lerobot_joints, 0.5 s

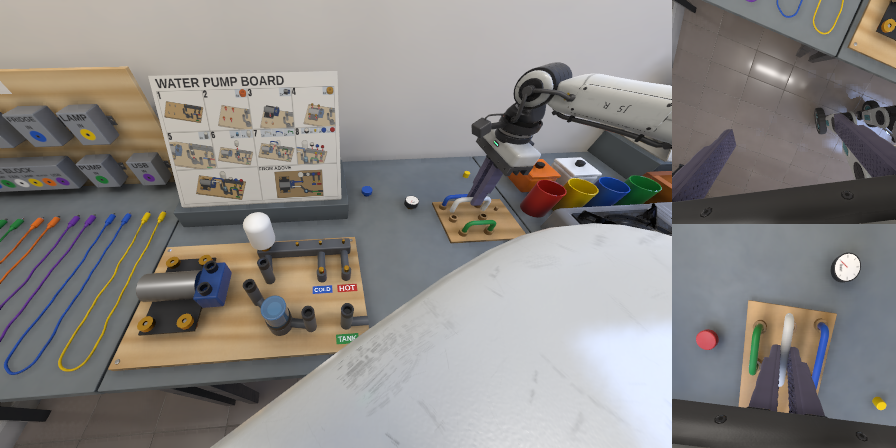R joints 76 102 -81 99 -88 85 -63, 306 -584 98, 0 0 -100, 87 -50 0, 10. L joints 143 85 -115 112 -74 114 -150, 329 430 270, 0 0 -100, 0 -100 0, 128. Torso joints 394. Base. Head -34 49. Camera 134 -44 510, 54 -37 -76, -56 -83 0
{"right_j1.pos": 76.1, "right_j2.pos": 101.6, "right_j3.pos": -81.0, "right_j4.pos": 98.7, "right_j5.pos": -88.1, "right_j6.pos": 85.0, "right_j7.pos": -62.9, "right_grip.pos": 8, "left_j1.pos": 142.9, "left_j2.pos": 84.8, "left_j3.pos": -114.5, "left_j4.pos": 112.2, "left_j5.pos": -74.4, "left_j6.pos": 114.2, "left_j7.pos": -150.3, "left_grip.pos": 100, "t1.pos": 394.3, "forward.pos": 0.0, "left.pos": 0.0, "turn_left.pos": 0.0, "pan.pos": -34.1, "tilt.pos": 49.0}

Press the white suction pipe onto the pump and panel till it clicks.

{"right_j1.pos": 77.3, "right_j2.pos": 93.4, "right_j3.pos": -71.5, "right_j4.pos": 116.6, "right_j5.pos": -86.6, "right_j6.pos": 95.0, "right_j7.pos": -36.6, "right_grip.pos": 0, "left_j1.pos": 142.9, "left_j2.pos": 84.9, "left_j3.pos": -114.5, "left_j4.pos": 112.2, "left_j5.pos": -74.4, "left_j6.pos": 114.2, "left_j7.pos": -150.3, "left_grip.pos": 100, "t1.pos": 394.3, "forward.pos": 0.0, "left.pos": 0.0, "turn_left.pos": 0.0, "pan.pos": -34.0, "tilt.pos": 49.0}
